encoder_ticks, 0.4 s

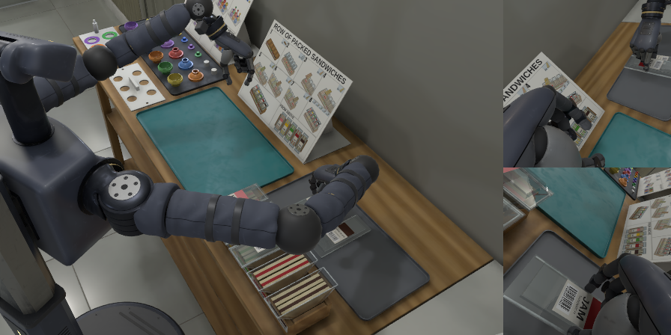R joints 97 72 -114 74 137 -61 -81, 521 -444 87, 2 2 -100, 41 91 2, 29, tips 15 17 124, 15 78 125, 6 44 64, -10 41 57, -21 41 51. L joints 86 -2 -53 53 82 -82 -6, 606 -114 295, -21 -12 -97, -50 87 0, 19, tips 15 -23 124, 15 -71 125, 7 -43 74, -10 -40 66, -21 -39 60. Torso joints 700. Base. Camera -345 -781 1111, 59 39 -71, 55 -83 0
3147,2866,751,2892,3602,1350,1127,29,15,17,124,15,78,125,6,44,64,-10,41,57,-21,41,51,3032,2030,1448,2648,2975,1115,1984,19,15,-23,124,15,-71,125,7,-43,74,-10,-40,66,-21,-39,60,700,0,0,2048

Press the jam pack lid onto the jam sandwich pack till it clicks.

3285,3035,777,3073,3485,1249,1257,15,16,30,122,16,65,124,6,45,63,-10,44,56,-21,42,50,3032,2030,1448,2650,2975,1115,1985,19,15,-23,124,15,-71,125,7,-43,74,-10,-40,66,-21,-39,60,700,0,0,2048
